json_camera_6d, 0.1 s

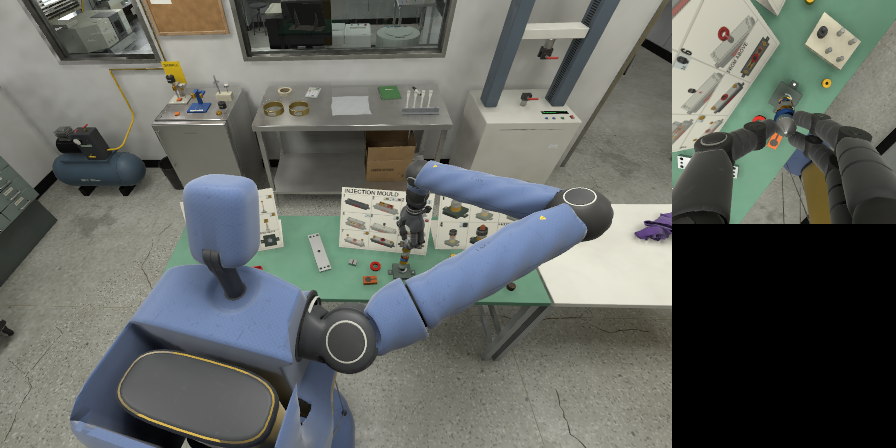R 290 66 1265, 4 65 75, 44 66 -60, 17, tips 0 -21 176, 15 21 178, -15 17 177. Base. Camera 2012, -3 -67 -74
{"arm": {"position": [0.290, 0.066, 1.265], "rotation": [0.896, -0.360, 0.261, 0.442, 0.664, -0.602], "gripper": 0.017, "thumb": [0.000, -0.021, 0.176], "index": [0.015, 0.021, 0.178], "middle": [-0.015, 0.017, 0.177]}, "base": [0.000, 0.000, 0.000]}

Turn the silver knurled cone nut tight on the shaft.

{"arm": {"position": [0.291, 0.064, 1.266], "rotation": [0.999, -0.049, -0.014, 0.028, 0.753, -0.657], "gripper": 0.002, "thumb": [0.000, -0.012, 0.173], "index": [0.015, 0.013, 0.175], "middle": [-0.015, 0.010, 0.176]}, "base": [0.000, 0.000, 0.000]}
